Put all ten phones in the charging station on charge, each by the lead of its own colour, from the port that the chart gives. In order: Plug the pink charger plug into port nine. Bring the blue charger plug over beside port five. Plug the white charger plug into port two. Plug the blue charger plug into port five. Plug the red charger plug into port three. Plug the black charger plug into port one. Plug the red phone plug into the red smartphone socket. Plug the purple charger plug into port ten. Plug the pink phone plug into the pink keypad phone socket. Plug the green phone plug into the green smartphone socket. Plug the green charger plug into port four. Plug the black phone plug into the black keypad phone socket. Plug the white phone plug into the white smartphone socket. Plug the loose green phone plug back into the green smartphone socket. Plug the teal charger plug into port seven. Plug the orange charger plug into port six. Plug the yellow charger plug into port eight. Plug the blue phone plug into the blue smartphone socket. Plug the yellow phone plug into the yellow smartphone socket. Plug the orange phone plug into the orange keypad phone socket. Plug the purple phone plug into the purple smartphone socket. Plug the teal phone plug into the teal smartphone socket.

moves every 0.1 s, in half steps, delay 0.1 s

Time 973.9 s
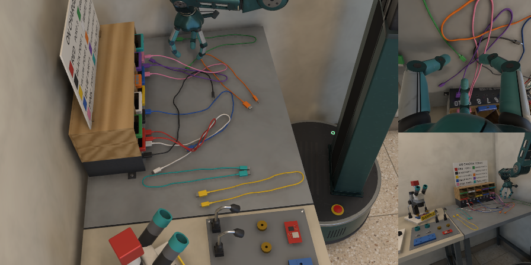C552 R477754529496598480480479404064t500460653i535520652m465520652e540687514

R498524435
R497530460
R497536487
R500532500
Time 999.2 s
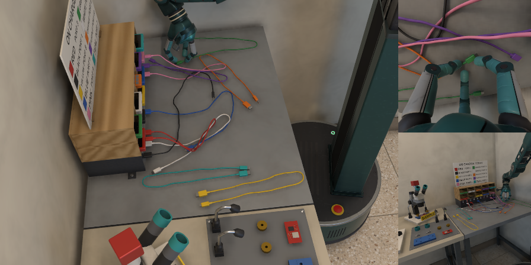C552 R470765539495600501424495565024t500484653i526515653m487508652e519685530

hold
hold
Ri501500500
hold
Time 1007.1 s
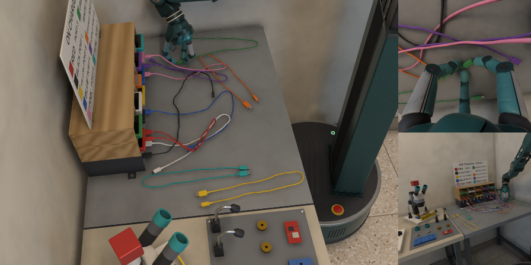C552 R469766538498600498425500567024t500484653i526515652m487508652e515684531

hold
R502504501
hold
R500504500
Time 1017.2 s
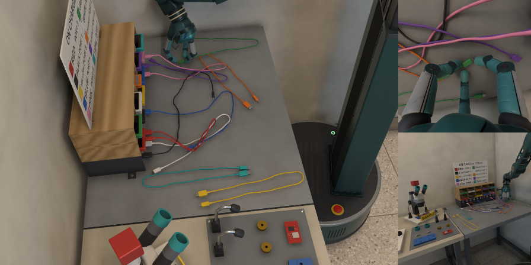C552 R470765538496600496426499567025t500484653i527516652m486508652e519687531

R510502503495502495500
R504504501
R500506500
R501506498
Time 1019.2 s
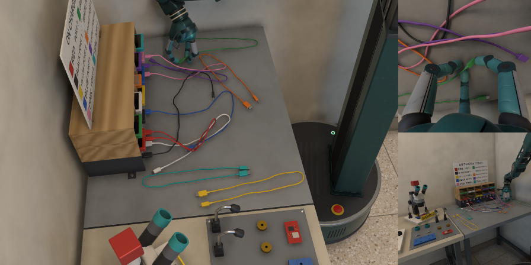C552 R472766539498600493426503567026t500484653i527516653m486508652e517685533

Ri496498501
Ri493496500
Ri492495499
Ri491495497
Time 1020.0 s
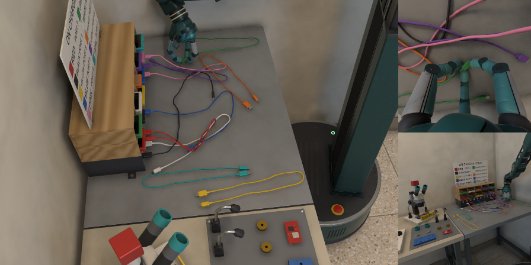C552 R472766539498600493426503567018t500484653i518510651m486508652e517685533

hold
hold
hold
R502500501
R502494501e501492498
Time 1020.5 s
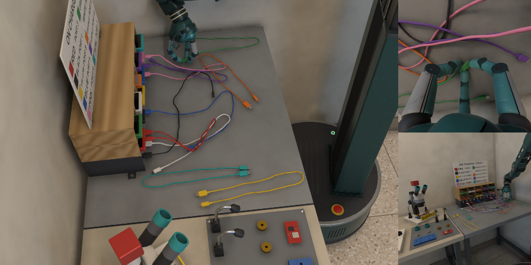C552 R472766539498600494426503567018t500484653i517510651m486508652e517684533

R502488501e501484498
R500488500e501484498
Re501494498
hold
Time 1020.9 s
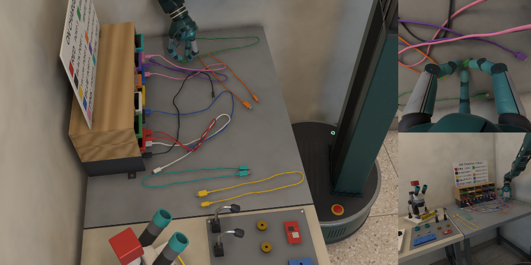C552 R472764539499600494426503567017t500484653i516509651m486508652e517682533

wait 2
Ri497498500
Ri507504501
Ri507504501
Ri507504501
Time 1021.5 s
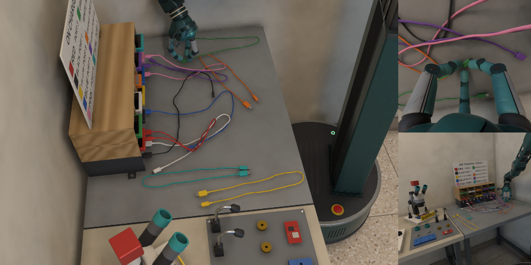C552 R472764539499600494426503567020t500484653i520512652m486508652e517682533

Ri505503501
hold
hold
hold
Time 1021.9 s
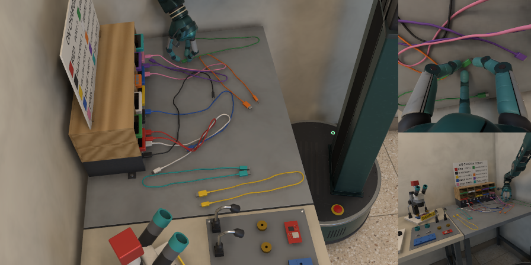C552 R472764539499600494426503567024t500484653i525514652m486508652e517682533

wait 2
R508500502502498499500
R515502504504496495500
R513506504
R506506502501498498500
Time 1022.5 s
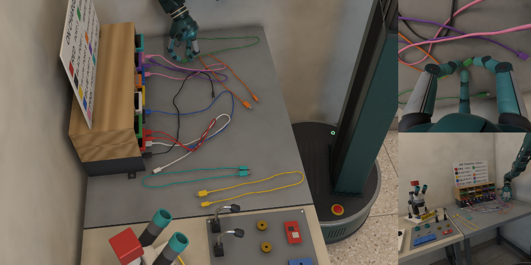C552 R474764539501600495425504566024t500484653i525514652m486508652e518683532

R502506501
R500506500
R500506500i501501500
R500506500i502501501
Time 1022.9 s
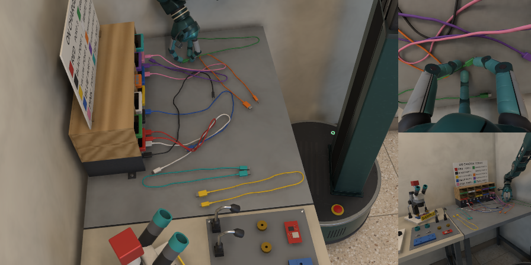C552 R474765539501600495425504566023t500484653i524514652m486508652e517682533

Ri504502502
Ri505503502
hold
Ri505503502
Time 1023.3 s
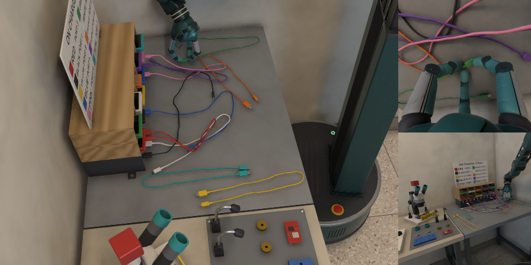C552 R474765539500600495425504566024t500484653i526515652m486508652e517682533

Ri503502502
Ri500500501
Ri496498500
Ri492495498
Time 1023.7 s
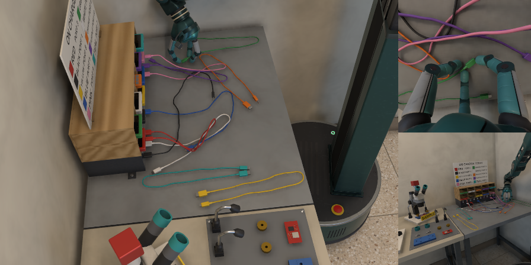C552 R474766539501600495425504566027t500484653i529517654m486508652e517682533

Ri490494497
Ri492495497
Ri498499498
R500500500i504502500
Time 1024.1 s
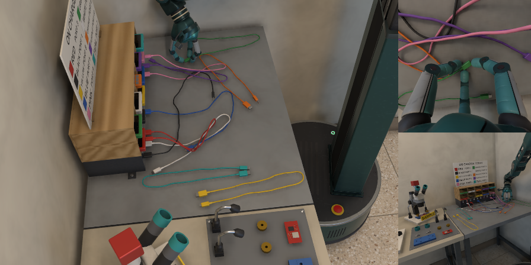C552 R474766539501600495425504566020t500484653i519511651m486508652e517682533

Ri505503501
Ri504503502
R500496500e500494500
R500488500e500486500
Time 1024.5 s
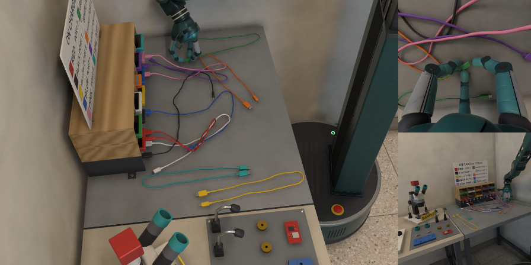C552 R474766539501600495425504566023t500484653i524514652m486508652e517681533

R500484500e500482500
R501488498e500486500
Re500494500
hold
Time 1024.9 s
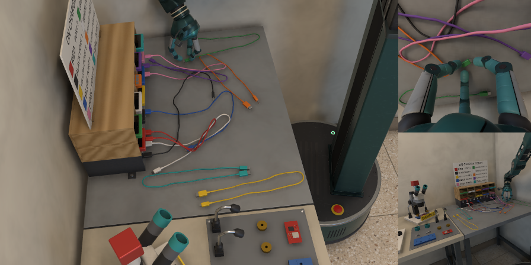C552 R474763539501600495425504566024t500484653i525514653m486508652e516678533

hold
hold
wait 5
R511502505499496502500
R520504510498494501500
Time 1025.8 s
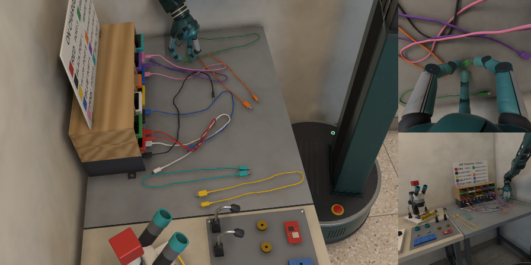C552 R474763539501600495425504566024t500484653i525514653m486508652e518680533

R516508509498494499500
R505508504
R500508500
R498508499
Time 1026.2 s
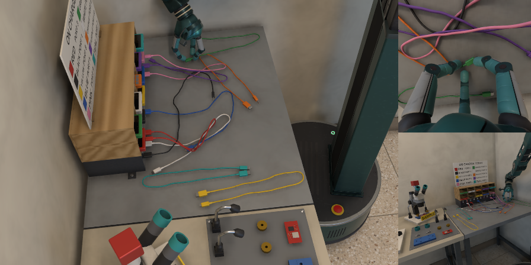C552 R477765541501600494422504563024t500484653i525514652m486508652e519681533

R500508500i501501500
Ri502501500
R504506501i504502501
Ri504503502
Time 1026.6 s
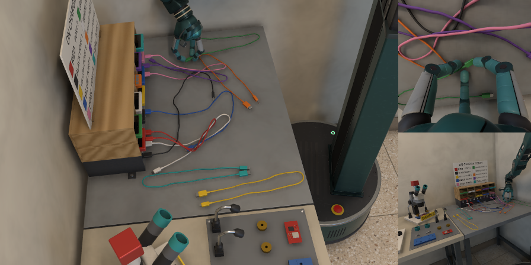C552 R477766541500600494422504563024t500484653i525514651m486508652e518680534

Ri503502502
Ri501500502
Ri499499502
Ri498499501
Ri498499501
Ri498499501
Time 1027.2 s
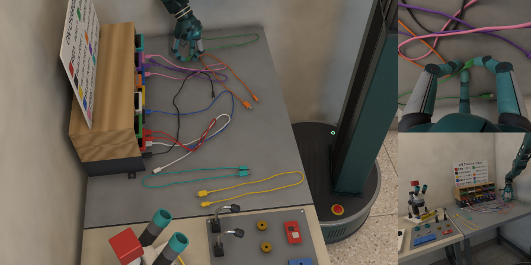C552 R476766541500600494422504563024t500484653i525514653m486508652e518680534

hold
hold
R506498502i499500500
R506490502
R504490501
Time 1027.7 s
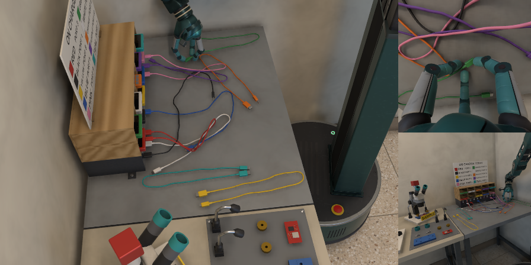C552 R477764541501600494422504563023t500484653i524514653m486508652e519682533

hold
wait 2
Ri497498500
Ri498499499
hold
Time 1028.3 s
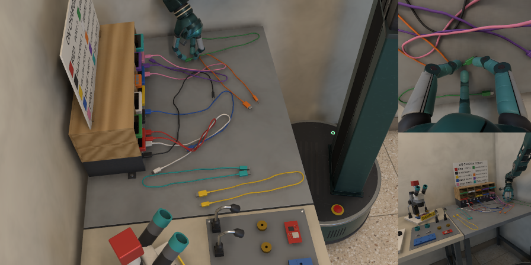C552 R477764541501600494422504563022t500484653i522513652m486508652e520682533

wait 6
R497502497500502500500
R495502495502504501500
R495504496
R498506499
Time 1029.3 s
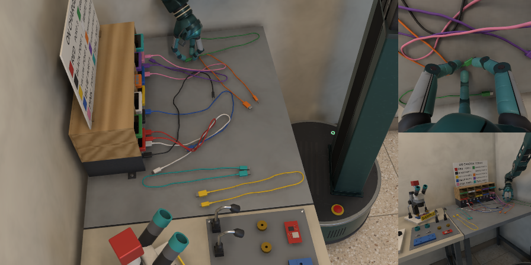C552 R476765540501600495424504564022t500484653i522513652m486508652e519682533

R500506500
R500506500
R500506500
R502508501i500500501
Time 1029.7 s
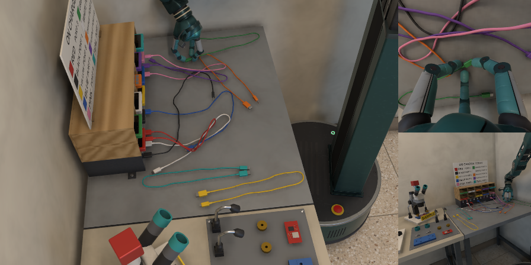C552 R476766540500600495424503564021t500484653i521512651m486508652e518680533

Ri501500502
Ri500500502
hold
Ri502501502
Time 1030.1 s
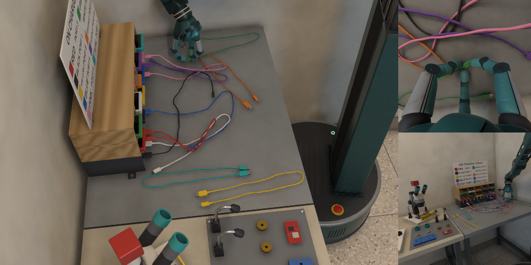C552 R476765540500600495423503564020t500484653i520512652m486508652e518680533

Ri503502502
Ri504502502
Ri505503503
Ri506503503
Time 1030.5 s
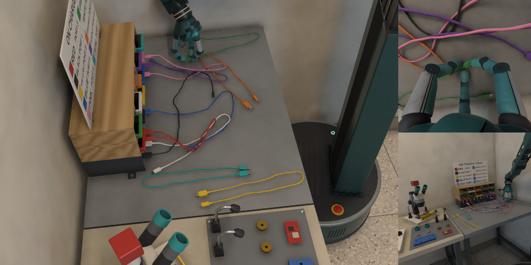C552 R476765540500600495423503564021t500484653i521512652m486508652e518680533

hold
Ri505503502
hold
hold
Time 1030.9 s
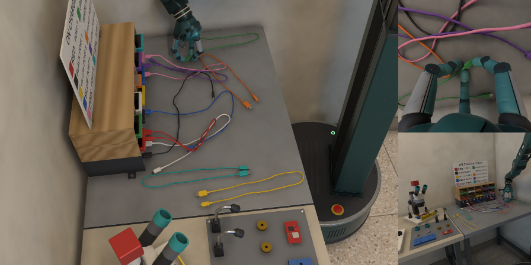C552 R476766540500600495424503564025t500484653i526515654m486508652e518680533

Ri502501501
Ri503502501
Ri504502501
Ri504503502
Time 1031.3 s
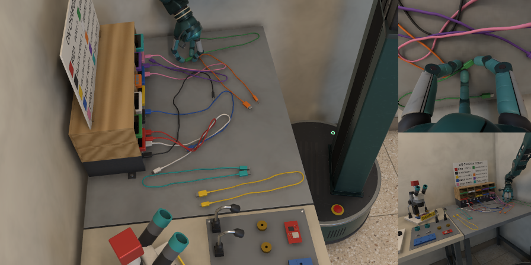C552 R476766540500600495424503564025t500484653i527515654m486508652e518680533

Rt500506500i505503502m505497500
Rt500508500
Rm505497500
Rt500504499i505503502m505497499
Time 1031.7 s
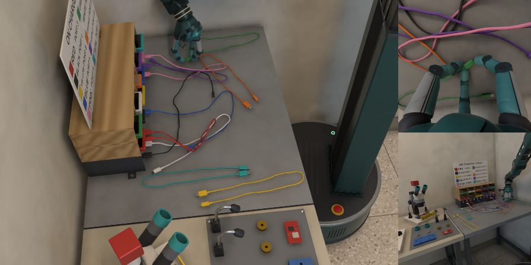C552 R476766540500600495424503564019t500490654i527516654m490506653e518680533

Rt500506498m507496498
Rt500507496i506503502m508495496
Rt500509495m510494495
Rt500510494m510494494
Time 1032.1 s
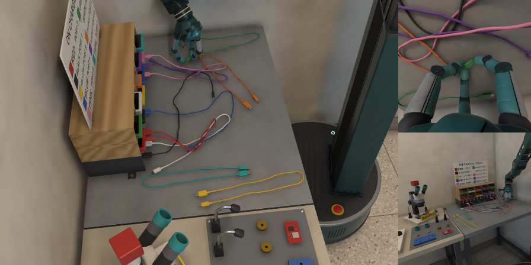C552 R476766540500600495424503564017t500491653i527516655m491505653e518680533

Rt500510494
Rt500511494m510494494
hold
hold
R499500498
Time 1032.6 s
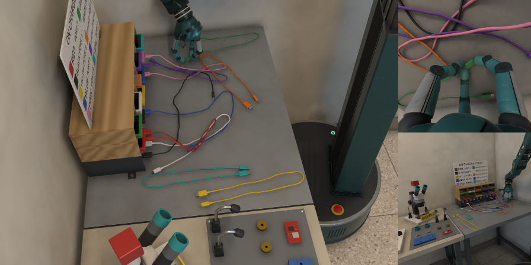C552 R476766540500600495424503564017t500491652i527516655m492505653e518680533

R499498498500500500500
R501496498498500501500t500501500m503498498
R502492501497500503500i504502501m506497497
R502492501499500504500t500502500m509495495
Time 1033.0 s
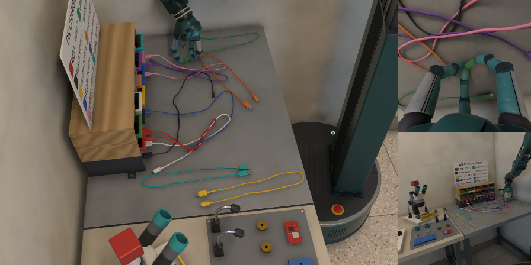C552 R476765540499600494423503564022t500490653i533519656m491505653e520683533

Rt500504499m510494494
Rt500506498m510494494
Rt500509496m510494494
hold
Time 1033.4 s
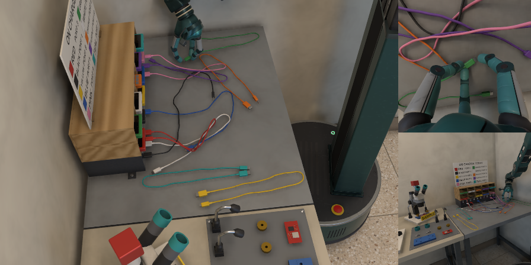C552 R476764540498600494423502564022t500490654i534519657m492505652e521684532

R500492500e499490502
R500484500e499482502
R500482500e499480502
R500490500e500488500
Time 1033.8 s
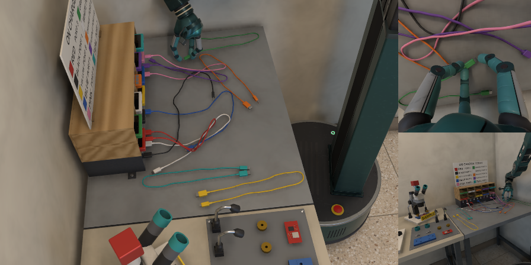C552 R476762540498600494424502564022t500490654i534520657m492505652e521681532

hold
R500500500
hold
hold
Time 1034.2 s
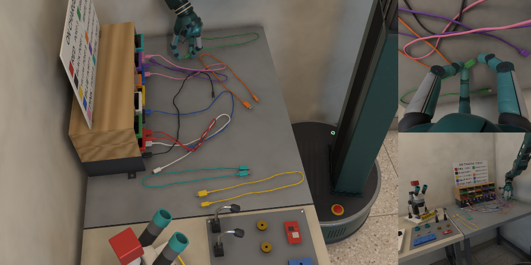C552 R476761540498600494423502564022t500490654i534520657m492505652e521681532

hold
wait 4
Rt500502498i499499498m503498498
Rt500503497i489494498m505497497
Rt500505496i490494498m507496496
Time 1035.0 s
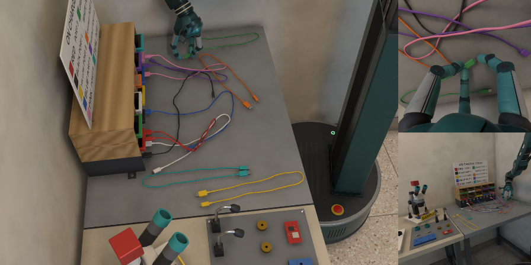C552 R476762540498600494423502564021t500489653i531518655m492505652e521681532

Rt500508496i492495499m509495495
Rt500510496i492495499
Rt500512496i492495499m509495495
Ri492495498
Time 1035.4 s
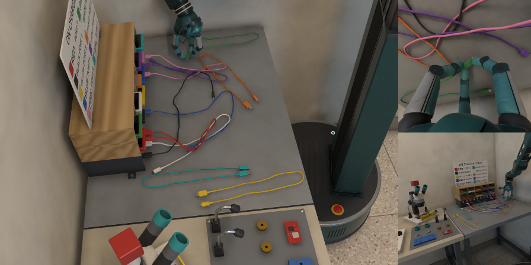C552 R476762540498600494423502564012t500490653i520512654m492505652e521681532

hold
Rt500501499i493496498m503498499
Rt500502498m506497497
Rt500503497m509495496
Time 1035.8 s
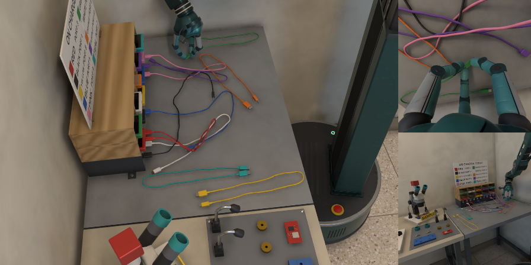C552 R476762540498600494423502564012t500489653i519511655m491505653e521681532

Rt500506496m510494494
Rt500508495
R500494500t500510495m510494494e500494500
R500480500e500480500
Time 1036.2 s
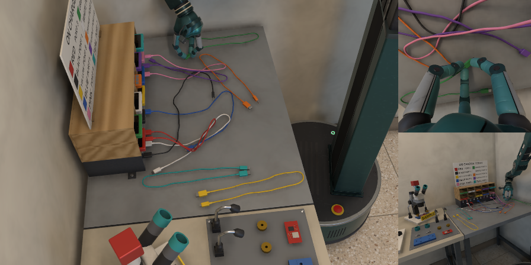C552 R476761540498600494423502564011t500490652i519511655m492504652e521680532

R500464500e500466500
R500456500e502460499
R502456501e502460499
R502466501e498458501
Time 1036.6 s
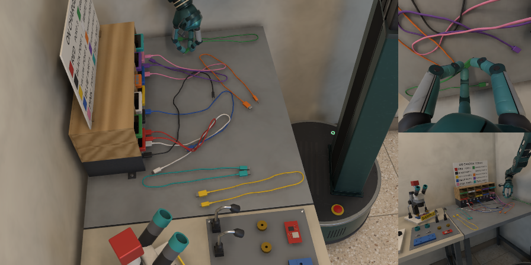C552 R476752540498600494423502564011t500490652i519511655m492504652e522673532

R500482500e498472501
hold
hold
hold
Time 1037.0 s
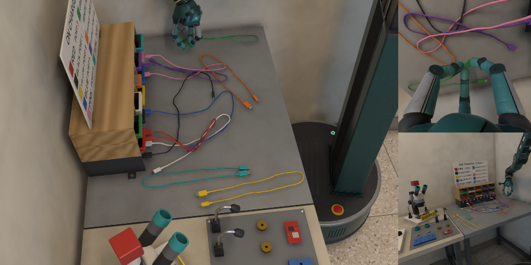C552 R476750540498600494423502564011t500490652i519511655m492504652e521669533

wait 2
R500500500
R498504499501500502500
R496506501504502507500
R495508503505502512500
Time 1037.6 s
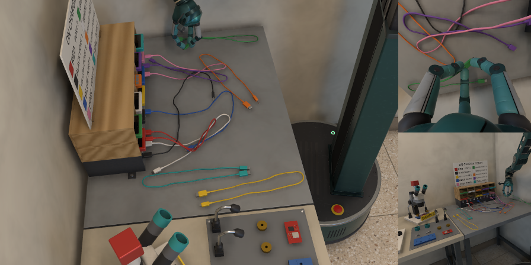C552 R476751540497600495424501564011t500490652i519511655m492504652e523671532

R495510503506500516500
R495510503507500521500
R496508501508502523500
R498502501510502524500
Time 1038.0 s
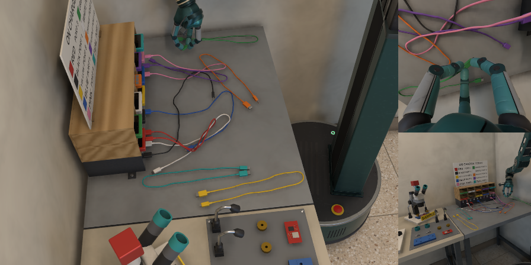C552 R474753541482598500425486565011t500490652i519511655m492504652e531679529

R500496500512502524500
R505492497511502526500
R507486496509500526500
R509482496509500521500
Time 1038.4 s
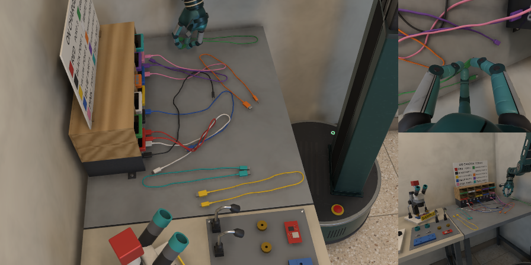C552 R474752541466594507430470564011t500490652i519511655m492504652e544687524

R509482496507502519500
R509484496506502516500
R507486498505500512500
R504490499502500507500
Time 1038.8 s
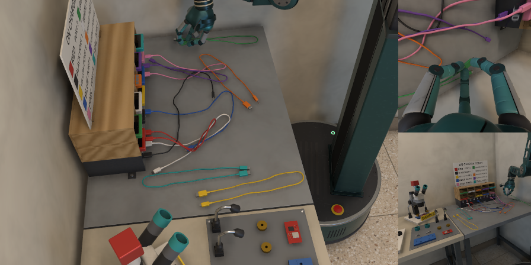C552 R476747540455588512435458563011t500490652i519511655m492504652e552691520

R502496499
hold
hold
R512496480503498505500
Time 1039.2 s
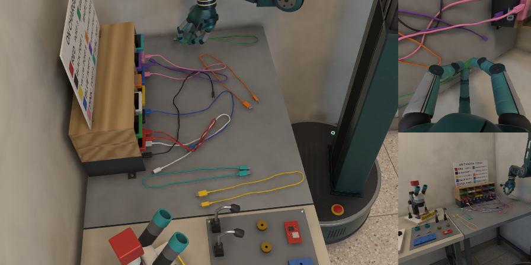C552 R476747540453587513436456563011t500490652i519511655m492504652e553691520

R521492456505496512500
R514488427505492518500
R499482408506490524500
R489482399503492528500
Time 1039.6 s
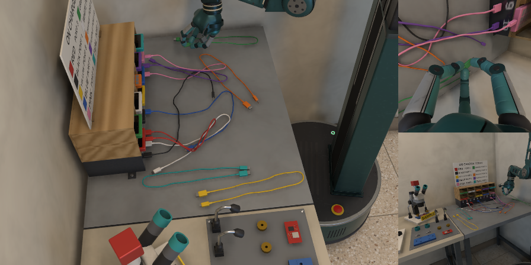C552 R478744529444582513438448559011t500490652i519511655m492504652e564694513

R483484400501494527500
R480484401496496528500
R480482401494496529500
R483482400490498528500
